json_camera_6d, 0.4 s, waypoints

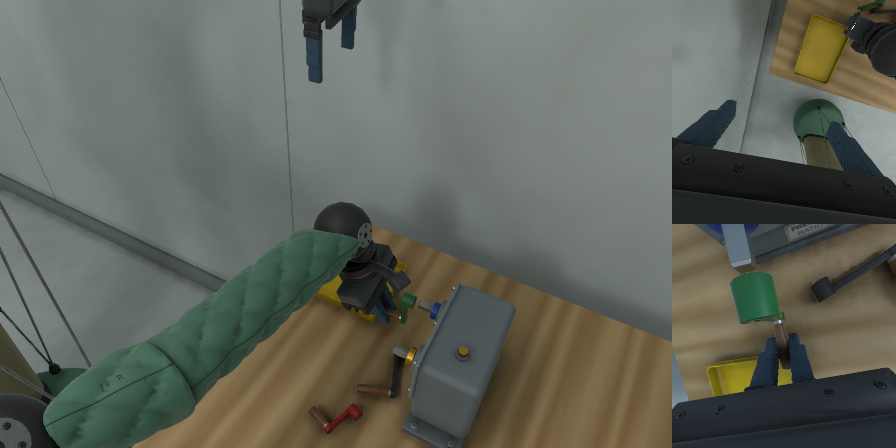R 87 152 964, 37 68 64, -47 73 -50, 14. L -6 -266 884, -1 71 71, -42 64 -65, 110. Camera 821, 1 -71 -71
{"right": {"position": [0.087, 0.152, 0.964], "rotation": [0.801, 0.121, -0.586, -0.474, 0.727, -0.497], "gripper": 0.014}, "left": {"position": [-0.006, -0.266, 0.884], "rotation": [0.907, 0.306, -0.288, -0.420, 0.636, -0.647], "gripper": 0.110}}

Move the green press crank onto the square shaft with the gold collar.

{"right": {"position": [0.045, 0.198, 0.910], "rotation": [0.868, 0.065, -0.492, -0.467, 0.443, -0.765], "gripper": 0.000}, "left": {"position": [-0.006, -0.266, 0.884], "rotation": [0.907, 0.307, -0.288, -0.421, 0.635, -0.647], "gripper": 0.110}}
